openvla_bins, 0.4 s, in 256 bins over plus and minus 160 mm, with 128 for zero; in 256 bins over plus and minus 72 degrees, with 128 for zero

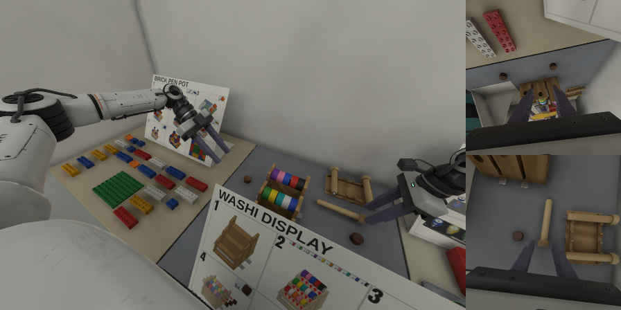R 440 187 496, -23 66 72, 52 -54 66, 46. L -41 0 567, 62 75 22, 52 -61 60, 50. Base. Camera 514, 0 -77 -63

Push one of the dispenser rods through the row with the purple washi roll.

129 148 144 128 129 129 91 128 128 128 128 128 128 99 128 128 128
